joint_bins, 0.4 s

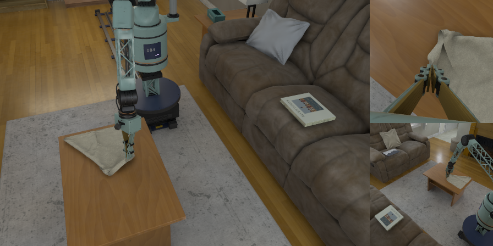R joints 23 67 93 -24 7 63, 860 -362 514, 21 -14 -97, -88 -47 -12, 1. Torso joints 26. Base. Camera 1946 -478 1688, -69 28 -67, 36 93 1

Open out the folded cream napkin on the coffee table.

133 133 135 86 86 206 0 128 128 128 128
